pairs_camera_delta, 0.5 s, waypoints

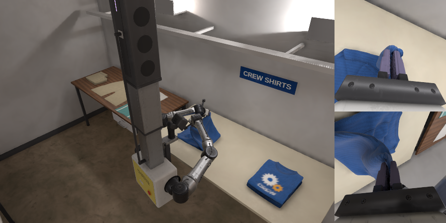R 223 113 2127, -6 33 94, -73 -66 18, 5. L 370 17 2248, 59 20 79, 76 19 -62, 7. Base. Camera 1529, -7 -83 -55

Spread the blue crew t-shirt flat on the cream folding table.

R: position x=-8 y=-1 z=+8 rotation rx=+0.1 ry=+0.0 rz=+0.0 grip=-1 | L: position x=-8 y=-1 z=+10 rotation rx=-0.5 ry=-0.3 rz=-0.1 grip=-1
